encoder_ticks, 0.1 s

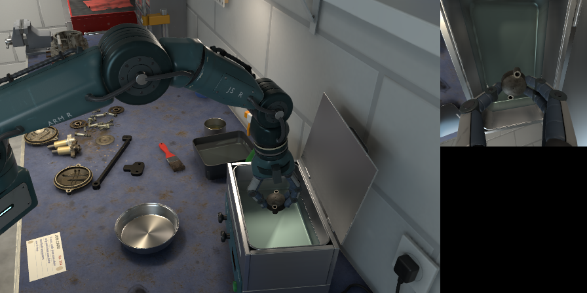R joints -44 -2 64 59 0 47 15, 491 443 206, 11 12 -99, 85 50 16, 30, tips 0 -23 122, 10 23 123, -10 20 123. Torso joints 937. Camera 648 -166 752, -34 75 -56, 91 42 1
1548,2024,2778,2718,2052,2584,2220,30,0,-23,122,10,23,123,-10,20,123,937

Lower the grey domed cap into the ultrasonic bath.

1549,2024,2857,2675,2051,2543,2220,16,0,-8,117,10,9,119,-10,11,121,937
